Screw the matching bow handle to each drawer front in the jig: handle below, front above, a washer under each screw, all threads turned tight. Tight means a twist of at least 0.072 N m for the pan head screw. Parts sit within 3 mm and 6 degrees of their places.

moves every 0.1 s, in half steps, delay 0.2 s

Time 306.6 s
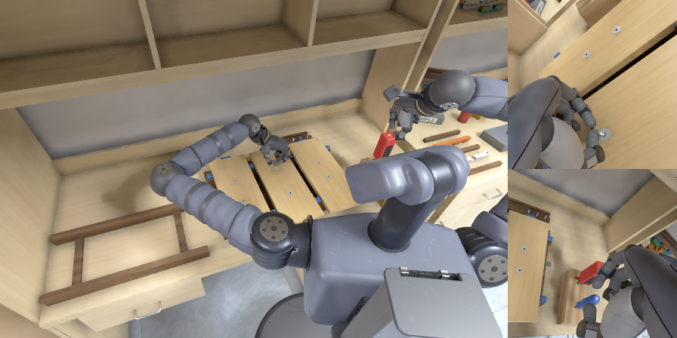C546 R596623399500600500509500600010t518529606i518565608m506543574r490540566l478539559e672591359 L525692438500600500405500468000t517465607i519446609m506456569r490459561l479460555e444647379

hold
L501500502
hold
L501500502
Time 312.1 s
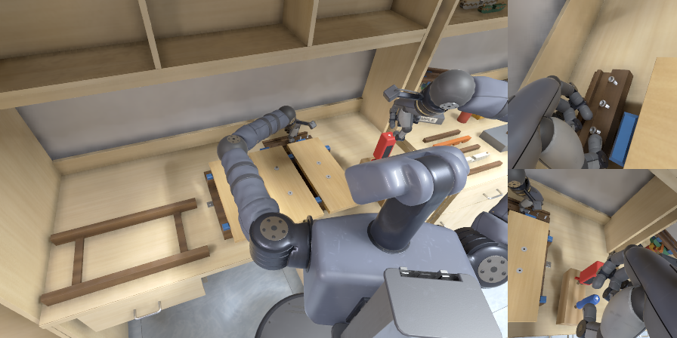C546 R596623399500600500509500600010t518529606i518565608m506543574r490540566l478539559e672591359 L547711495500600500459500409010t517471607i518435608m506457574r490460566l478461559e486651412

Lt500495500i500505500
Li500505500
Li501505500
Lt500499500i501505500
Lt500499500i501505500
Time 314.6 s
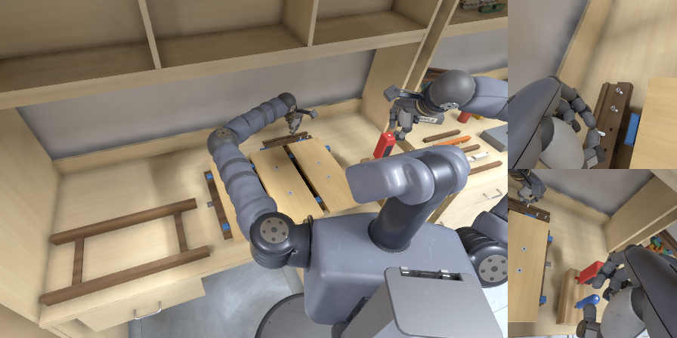C546 R596623399500600500509500600010t518529606i518565608m506543574r490540566l478539559e672591359 L546691486500600500451500413000t517465607i519446608m506457569r490459561l479460555e480642409

L484478385498532499500e427488450
L484486383498532499500
L484496383498532501500
L484498383498532501500
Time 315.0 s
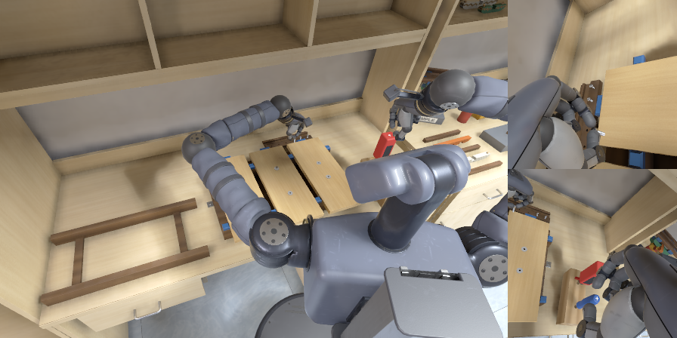C546 R596623399500600500509500600010t518529606i518565608m506543574r490540566l478539559e672590359 L543684463500600501434501425000t517465607i519446608m506457569r490459561l479460555e464638399

L482500382498532499500
L482502382498532499500e448506441
L482502382498534499500e455504441
L484500383498532499500e460508443
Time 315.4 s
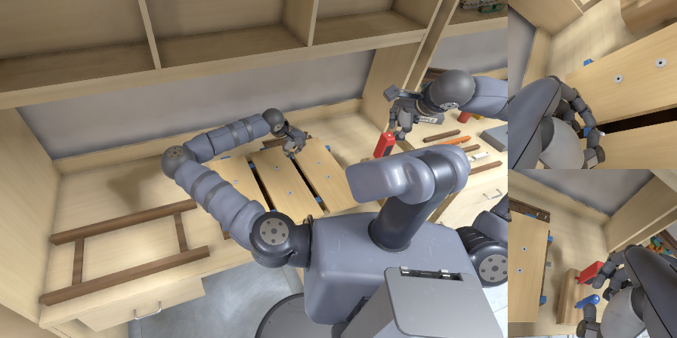C546 R596623399500600500509500600010t518529606i518565608m506543574r490540566l478539559e672590359 L539683436500600501417500444000t517465607i519446608m506457569r490459561l479460555e448640384

L486502390498530499500e466512446
L487508402498528501500e470510452
L490524433498520501500
L495538465498510499500
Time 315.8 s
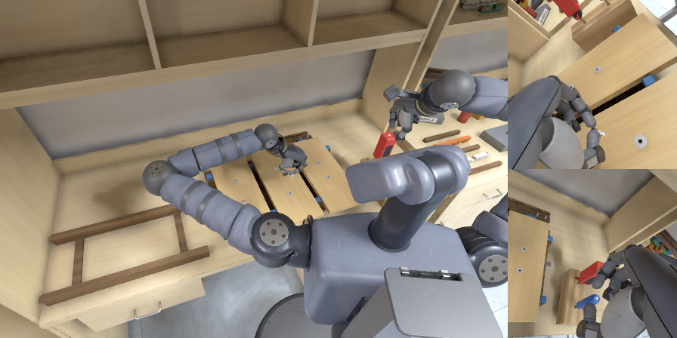C546 R596623399500600500509500600010t518529606i518565608m506543574r490540566l478539559e672590359 L536684415500600501408500461000t517465607i519446608m506457569r490459561l479460555e442641375

L499540489
L501532498
L500518500
hold
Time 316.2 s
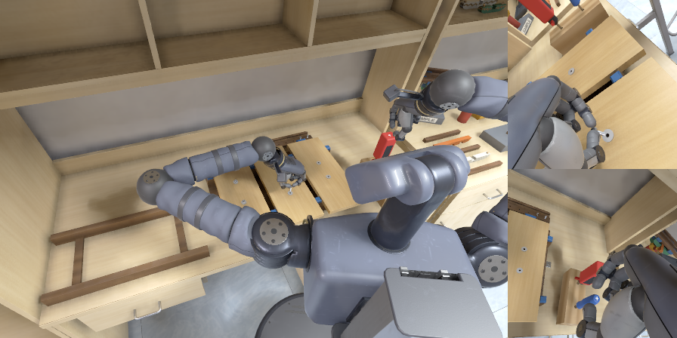C546 R596623399500600500509500600010t518529606i518565608m506543574r490540566l478539559e672591359 L535691408500600500405500468000t517465607i519446608m506457569r490459561l479460555e439644370

hold
hold
L501502502
L501504502
L501506502
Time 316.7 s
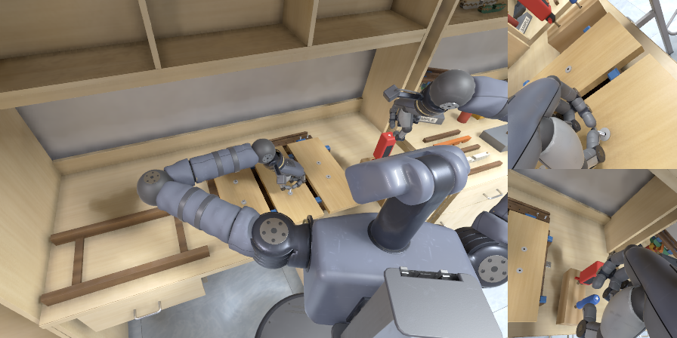C546 R596623399500600500509500600010t518529606i518565608m506543574r490540566l478539559e672591359 L535692408500600500405500468000t517465607i519446608m506457569r490459561l479460555e439645370

L500506500
hold
hold
hold
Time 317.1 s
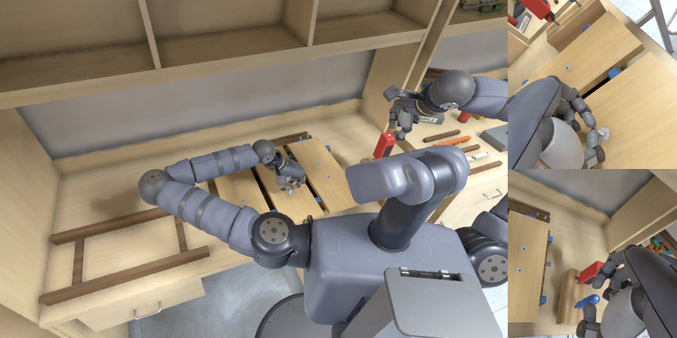C546 R596623399500600500509500600010t518529606i518565608m506543574r490540566l478539559e672591359 L535693409500600500405500468000t517465607i519446608m506457569r490459561l479460555e439645370

L502506501
L502514501
L500518500
L501518498498500499500t500498499i500502499
L501512498t500499500i500501500
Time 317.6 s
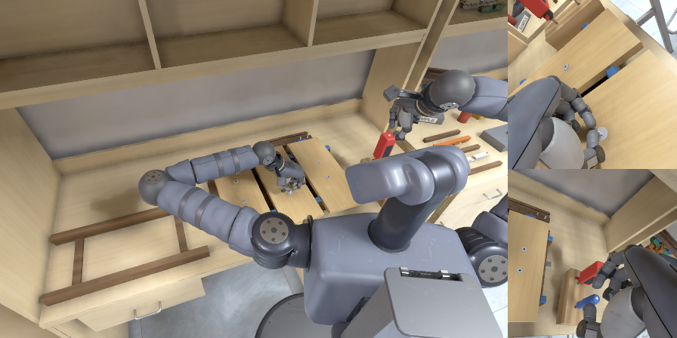C546 R596623399500600500509500600010t518529606i518565608m506543574r490540566l478539559e672591359 L535695409500600500405500468000t517465607i519446608m506457569r490459561l479460555e439646371

Lt500501500i500499500
Lt500502500i500498500
Lt500504500i499496500
Lt500506501i499491500m500500502r500500502l500500502
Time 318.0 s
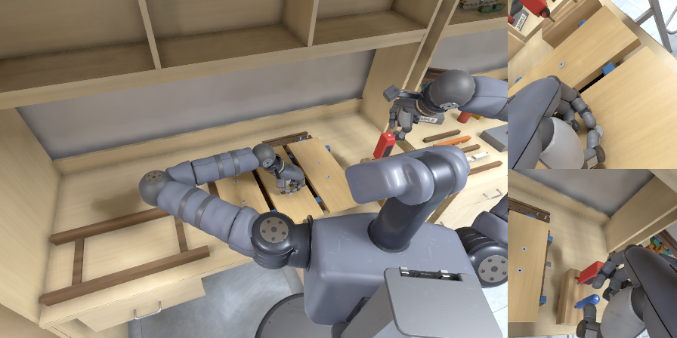C546 R596623399500600500509500600010t518529606i518565608m506543574r490540566l478539559e672591359 L535697408500600499405500468000t517466607i519446608m506457569r490459561l479460555e439647371

Lt500503500m500501503l500501502
Lm500501503l500501503
Lm500500502r500500502
Lm500499503
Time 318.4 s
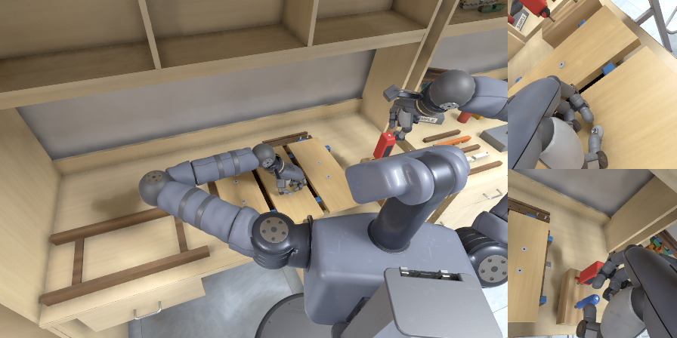C546 R596623399500600500509500600010t518529606i518565608m506543574r490540566l478539559e672591359 L535697408500600499405500468008t517471607i518437608m506457571r490459563l479460557e439647371

Lr500500502l500500501
hold
Lr500501501
L500496500
L500484500
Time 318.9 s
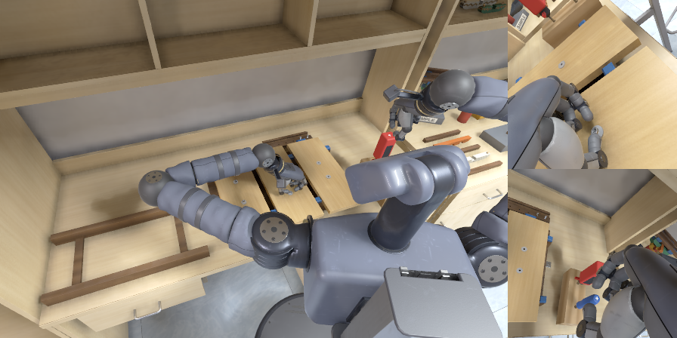C546 R596623399500600500509500600010t518529606i518565608m506543574r490540566l478539559e672591359 L535697408500600499405500468009t517470607i518437608m506457574r490459565l478461559e439647371

L501466504i500499500
L503450520502496501500
L505442541504492501500i500499499
L509444569506488502500e521472535
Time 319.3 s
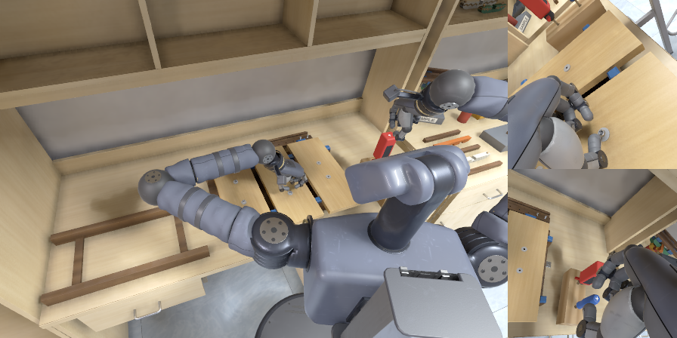C546 R596623399500600500509500600010t518529606i518565608m506543574r490540566l478539559e672591359 L535692409500600500405500468009t517470607i518436608m506457574r491460566l478461559e439646371

L512450593506484502500e528468546
L514456604508482502500
L515458606508482500500
L517460607508480500500
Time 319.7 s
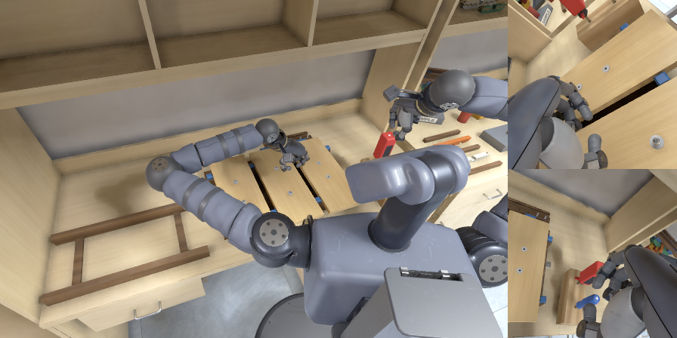C546 R596623399500600500509500600010t518529606i518565608m506543574r490540566l478539559e672590359 L537681425499600503409500458009t517470607i518435607m506457574r491460566l478461559e444640378

L517464607508478500500
L519472608507478498500e549480547
L522480611505476497500
L524494611505474497500
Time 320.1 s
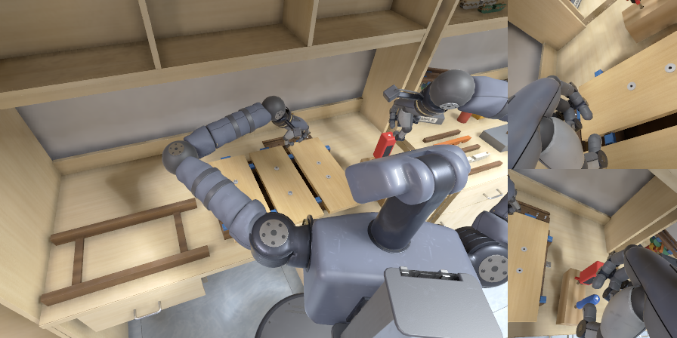C546 R596623399500600500509500600010t518529606i518565608m506543574r490540566l478539559e672590359 L541673448498600508416503445009t517470607i518435607m506457574r491460566l478461559e453637389

L526508610505472497500
L527528608501470496500
L527546602499468496500e570508545
L526566591497468497500
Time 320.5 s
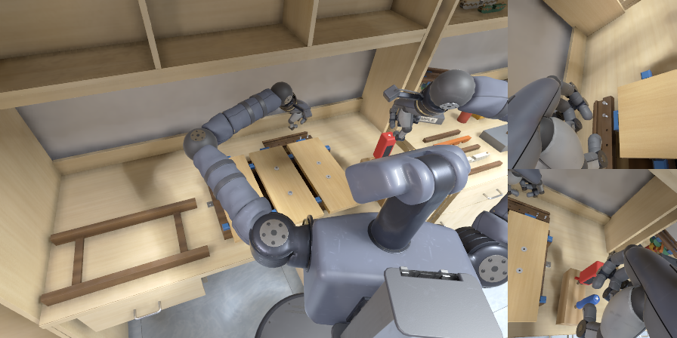C546 R596623399500600500509500600010t518529606i518565608m506543574r490540566l478539559e672590359 L546672472498600510428506431009t517470607i518435607m506457574r491460566l478461559e465635400

L525580580497470497500
L525592566494472498500
L520598552492474498500
L518586539492478498500
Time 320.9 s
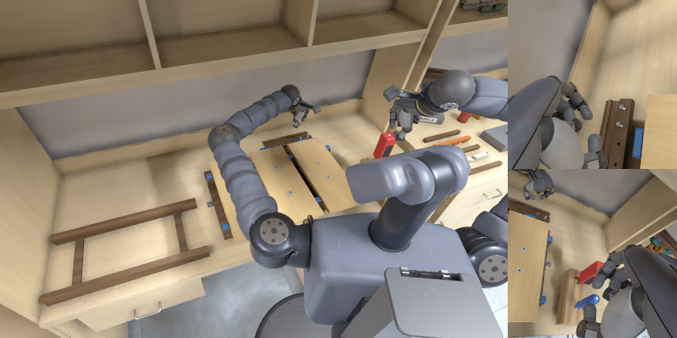C546 R596623399500600500509500600010t518529606i518565608m506543574r490540566l478539559e672590359 L551686490499600506446504416009t517470607i518435607m506457574r491460566l478461559e481639409

L513568527494484498500
L507538512498490499500e525512507
L501514502
hold
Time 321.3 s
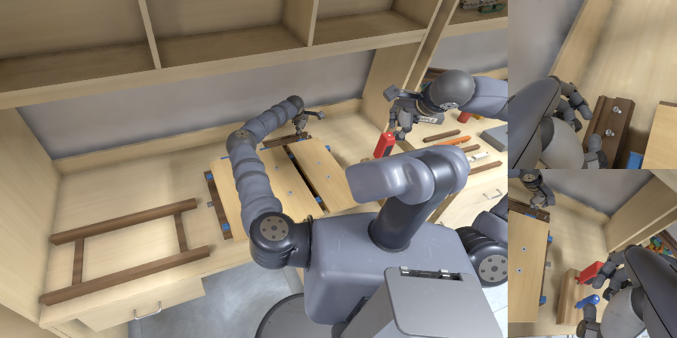C546 R596623399500600500509500600010t518529606i518565608m506543574r490540566l478539559e672590359 L555703497500600499458500409009t517470607i518435607m506457574r491460566l478461559e493647414

hold
L502514501
L504528499
L504530499
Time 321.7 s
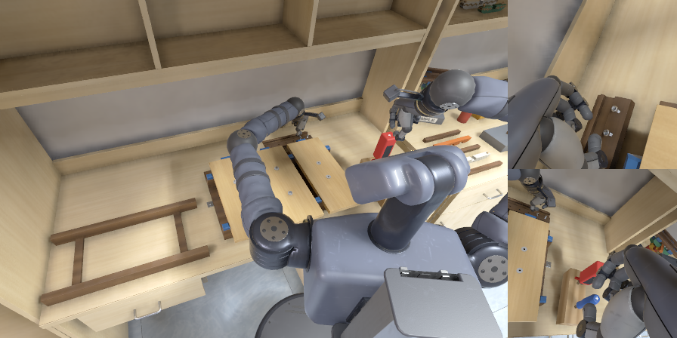C546 R596623399500600500509500600010t518529606i518565608m506543574r490540566l478539559e672591359 L555703498500600500459500409009t517470607i518435607m506457574r491460566l478461559e494647414

L502522499
L502518499
L500516500
L500510500
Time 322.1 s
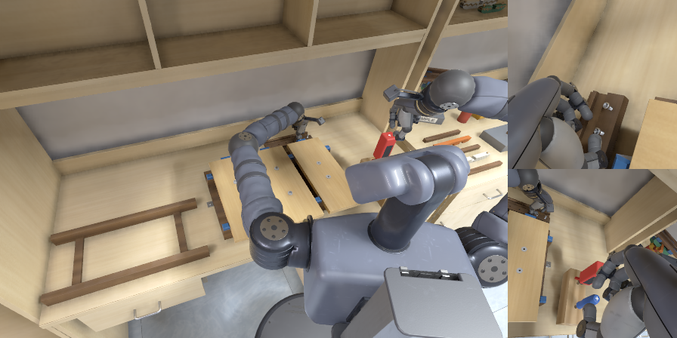C546 R596623399500600500509500600010t518529606i518565608m506543574r490540566l478539559e672591359 L556709497500600500459500409009t517470607i518435607m506457574r491460566l478461559e494650414

hold
hold
Lt500496500i500504500
Lt500495500
Li500505500
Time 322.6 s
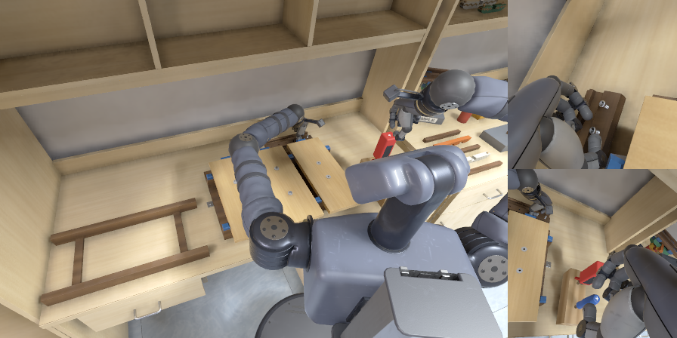C546 R596623399500600500509500600010t518529606i518565608m506543574r490540566l478539559e672591359 L556711497500600500459500409009t517470607i518435607m506457574r491460566l478461559e495651414

Li500505500
Li500505500
Lt500499500i500505500
Lt501498500i501505500
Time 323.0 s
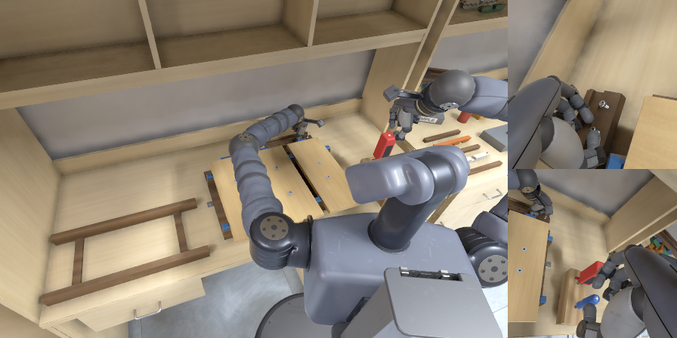C546 R596623399500600500509500600010t518529606i518565608m506543574r490540566l478539559e672591359 L556711497500600500459500409002t517465607i518441608m506457574r491460566l478461559e495651414

Lt501497500i501505500
Lt500501499i500501499
Lt500499498i500502498m500500498r500499499l501500499
Lm500500497r500500498l501500498
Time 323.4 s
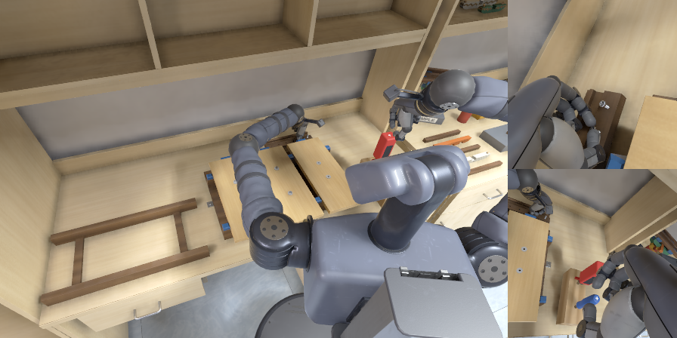C546 R596623399500600500509500600010t518529606i518565608m506543574r490540566l478539559e672591359 L556710497500600500459500409000t518465607i519445609m506457574r491460566l478461559e495651414

Lt500497499i500502499m500500497r500500497l501500497
Lm500500497
Lm500500497r499499498
Lr499499498l500499499
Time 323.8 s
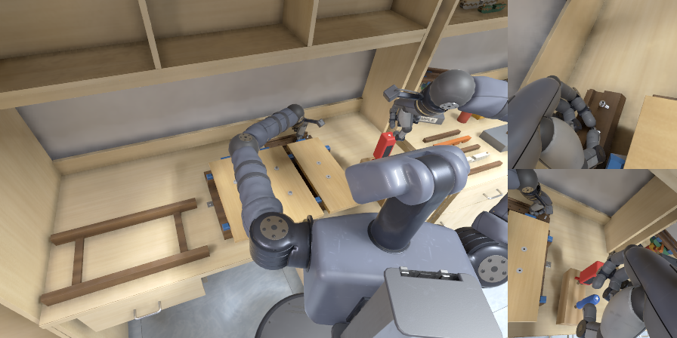C546 R596623399500600500509500600010t518529606i518565608m506543574r490540566l478539559e672591359 L556711497500600500459500409000t517465606i519446608m507456572r491460564l479461557e495651414

L500498500
L500490500
L500478500
L500470500
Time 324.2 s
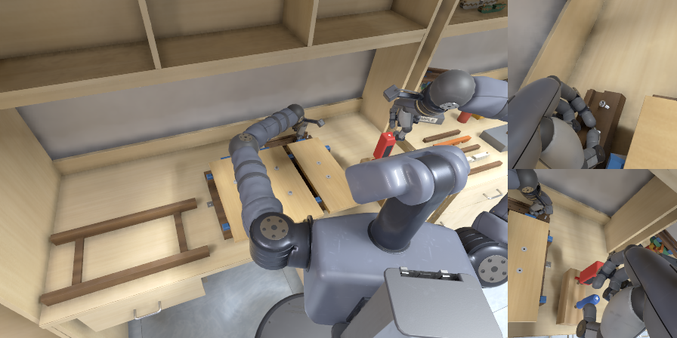C546 R596623399500600500509500600010t518529606i518565608m506543574r490540566l478539559e672591359 L556710497500600500459500409000t517465606i519445608m507456569r490459561l479460556e495651414

L501464498
L502450494500502500500
L504434485500506500500e488460497
L506422464500516500500
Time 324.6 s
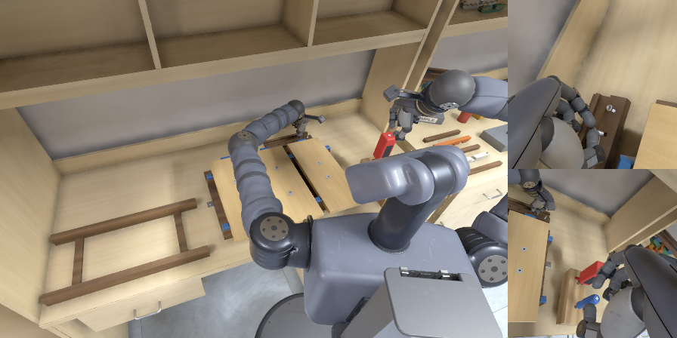C546 R596623399500600500509500600010t518529606i518565608m506543574r490540566l478539559e672591359 L556704497500600500459500409000t517465606i519445608m507456569r490459561l479460556e494647414

L510422443499526502500
L515436421500536500500
L520458404498544499500
L520478395498548499500e448494479
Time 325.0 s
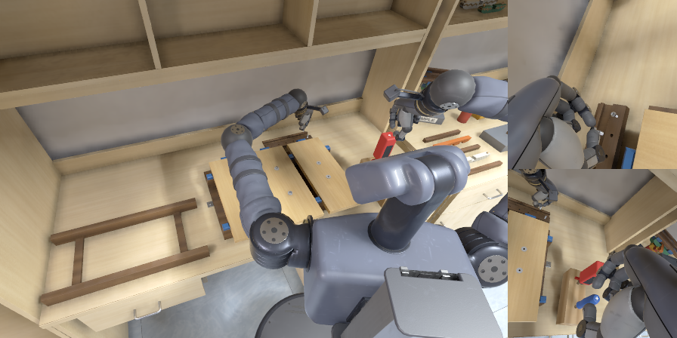C546 R596623399500600500509500600010t518529606i518565608m506543574r490540566l478539559e672591359 L558688488499600500446500416000t517465606i519445608m507456569r490459561l479460555e486639411

L521492392498550499500e456496481
L522498390498550499500e459506482
L521500392498550499500e467510484
L520504402498544499500e476514489
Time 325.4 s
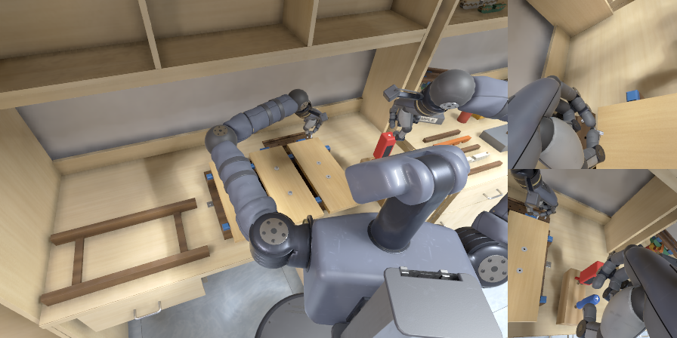C546 R596623399500600500509500600010t518529606i518565608m506543574r490540566l478539559e672590359 L561684469500600501424500435000t517465606i519445608m507456569r490459561l479460555e478638408

L517510420498538499500e485514494
L511526449498524499500
L505540474498512499500
L502540492
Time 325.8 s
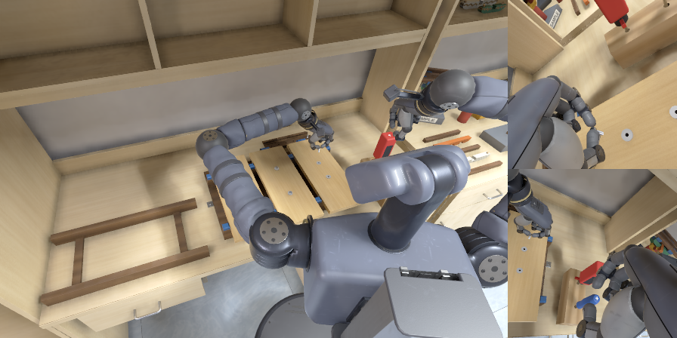C546 R596623399500600500509500600010t518529606i518565608m506543574r490540566l478539559e672590359 L565684449500600501407500463000t517465606i519445608m507456569r490459561l479460555e472641405

L501530498
L500516500
hold
hold
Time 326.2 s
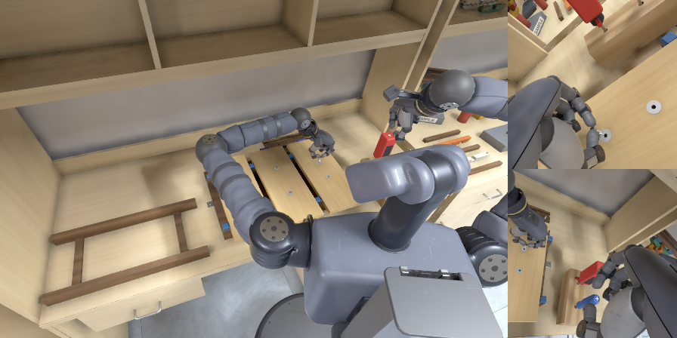C546 R596623399500600500509500600010t518529606i518565608m506543574r490540566l478539559e672590359 L566692445500600500405500468000t517465606i519445608m507456569r490459561l479460555e471644405

hold
L499504502502500501500
L499508502
hold
hold
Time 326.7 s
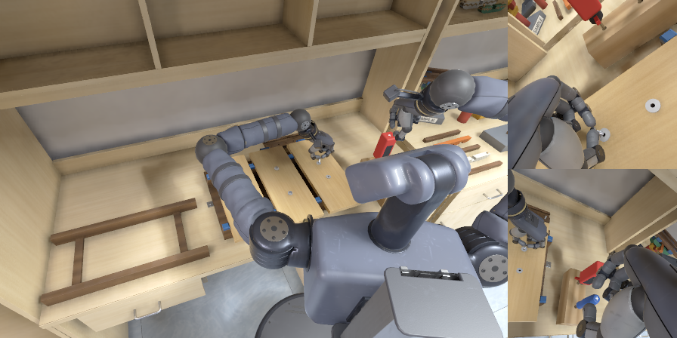C546 R596623399500600500509500600010t518529606i518565608m506543574r490540566l478539559e672590359 L566693446500600501405500468000t517465606i519445608m507456569r490459561l479460555e471645405

hold
L498506499
L498514501
L499520502
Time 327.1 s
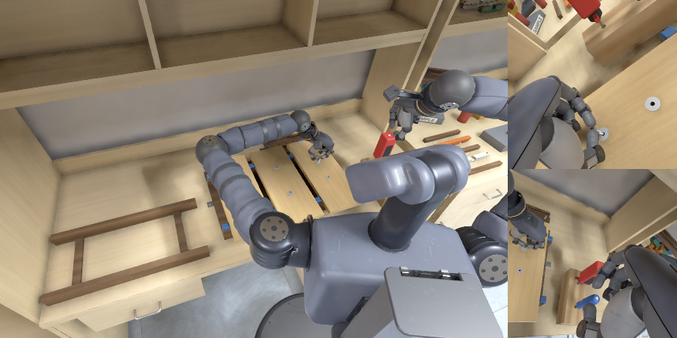C546 R596623399500600500509500600010t518529606i518565608m506543574r490540566l478539559e672590359 L566693446500600501405500468000t517465606i519445608m507456569r490459561l479460555e471645405

L501518502t500498499
L501510502t500499500i500501500
Lt500501500i500499500
L500500500t500502500i500498500
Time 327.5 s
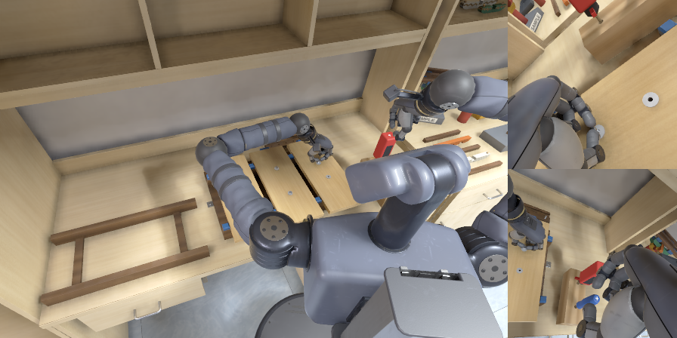C546 R596623399500600500509500600010t518529606i518565608m506543574r490540566l478539559e672590359 L566697446500600500405500468000t517465606i519445608m507456569r490459561l479460555e471647405

Lt500504500i499496500
Lt500506501i499492500m500500502r500500502l500500502
Lt500503500l500501502
Lm500500502r500501503l500501503
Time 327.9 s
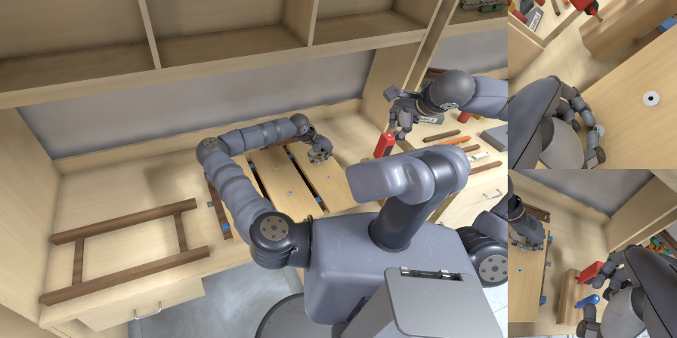C546 R596623399500600500509500600010t518529606i518565608m506543574r490540566l478539559e672590359 L566697446500600500405500468002t517467606i519443608m507456569r490459561l479460555e471647405

Lm500500502r500500502
Lm500500503r500500502
Lm500500503r500500502l501500501
hold
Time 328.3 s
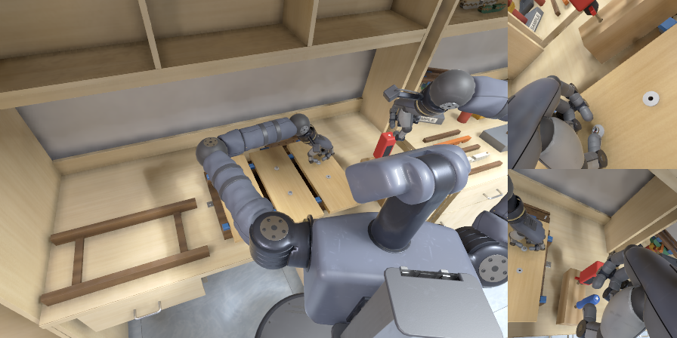C546 R596623399500600500509500600010t518529606i518565608m506543574r490540566l478539559e672590359 L566697446500600500405500468008t517470606i518437608m507457572r490460564l478461559e471647405

hold
L500482500
L501464504500498500500t501501500i500499500
L505452526504492501500
L510454553506486500500t500501500e524472511
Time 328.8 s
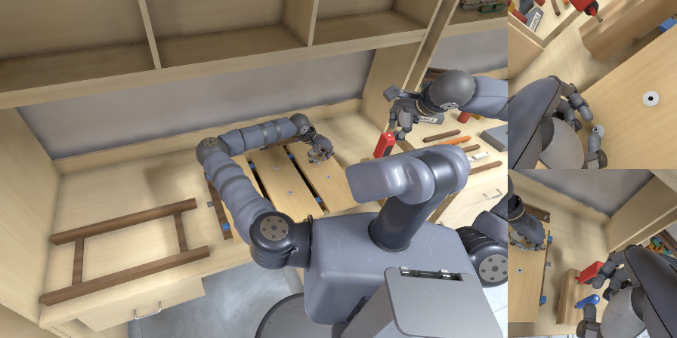C546 R596623399500600500509500600010t518529606i518565608m506543574r490540566l478539559e672590359 L566695446500600500405500468008t517470606i518437608m507457574r490460566l479461559e471646405

L515466584509478496500e535474516
L517480607511470497500
L512490618509462496500
L505500620507458496500
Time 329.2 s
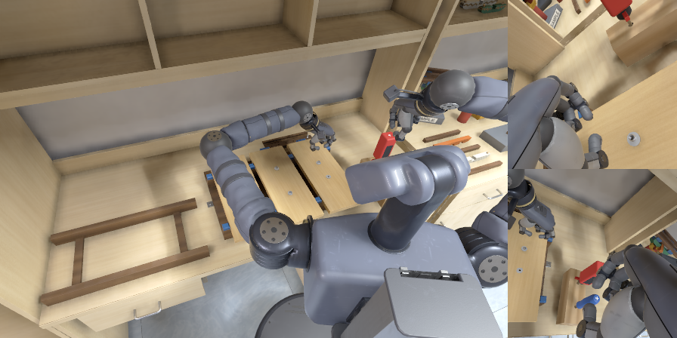C546 R596623399500600500509500600010t518529606i518565608m506543574r490540566l478539559e672590359 L568687460501600505410503456009t517471606i518436608m507457574r490460566l479461559e479641408

L497516618504452495500
L490532612499448496500e567506521
L480554596494446498500
L475566578492450500500
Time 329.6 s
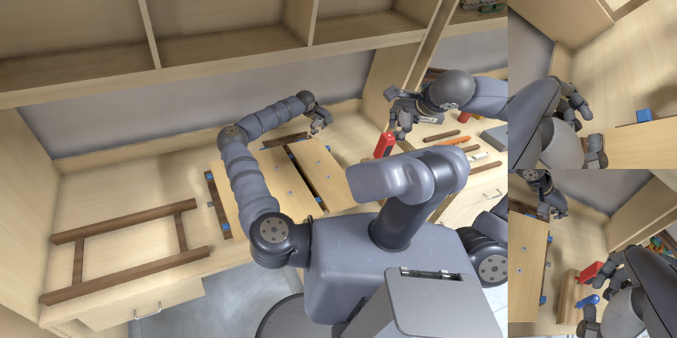C546 R596623399500600500509500600010t518529606i518565608m506543574r490540566l478539559e672590359 L569687482501600509425507434009t517471606i518436608m507457574r490460566l479461559e488642412

L476568553490458499500
L480556534492470500500
L489532516496484501500
L496512505498494501500
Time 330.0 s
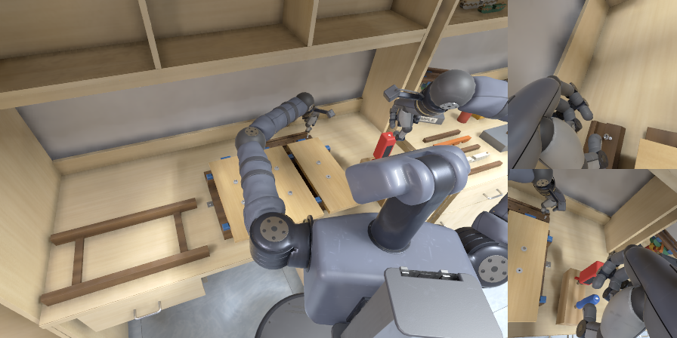C546 R596623399500600500509500600010t518529606i518565608m506543574r490540566l478539559e672591359 L565699499500600502453502412009t517471606i518436608m507457574r490460566l479461559e501646415

hold
hold
L502514499502500501500
L505526497
